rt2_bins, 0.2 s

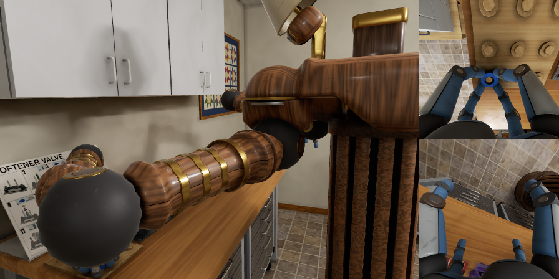R 248 -722 1133, 0 0 -100, 25 97 0, 195, tips 0 -110 179, 109 0 179, 0 109 179, -109 0 179. L 504 442 978, 0 0 -100, 77 -63 0, 35, tips 0 28 178, 27 0 178, 0 -26 178, -27 0 178. Base. Camera -104 876 1411, 50 -85 -15, -87 -50 -3

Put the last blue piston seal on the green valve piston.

0 128 128 128 128 128 128 0 128 128 128 128 128 128 128 128 128 128 128 128 130 118 145 128 128 128 229 128 128 128 128 128 128 128 128 128 128 128 128 128 128 128
